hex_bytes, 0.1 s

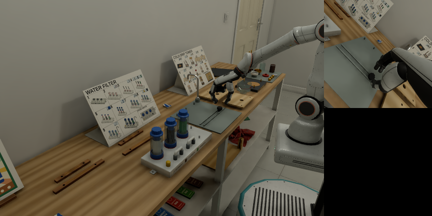R 357 659 1434, 0 100 -1, -93 0 37, 40, tips 21 36 177, 34 97 178, 8 97 178, -14 57 94, -30 55 85. Base. Camera 1517, 0 44 90, 100 0 0

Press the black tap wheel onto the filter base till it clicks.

7FA800821800800800B60800800800800800800800800800800800800800800800800800800
